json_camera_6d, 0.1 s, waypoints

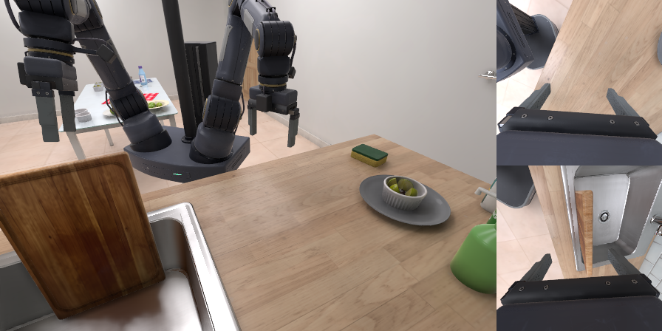R -356 -68 452, -8 96 26, 40 27 -88, 110. L 60 -78 622, 2 86 52, 77 32 -56, 110. Camera 1318, -2 -85 -52
{"right": {"position": [-0.356, -0.068, 0.452], "rotation": [0.913, -0.035, 0.407, 0.400, 0.269, -0.876], "gripper": 0.110}, "left": {"position": [0.060, -0.078, 0.622], "rotation": [0.640, -0.410, 0.650, 0.768, 0.318, -0.556], "gripper": 0.110}}

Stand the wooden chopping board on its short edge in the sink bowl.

{"right": {"position": [-0.368, -0.103, 0.472], "rotation": [0.920, -0.028, 0.390, 0.389, 0.173, -0.905], "gripper": 0.110}, "left": {"position": [0.060, -0.078, 0.622], "rotation": [0.634, -0.410, 0.656, 0.773, 0.313, -0.551], "gripper": 0.110}}
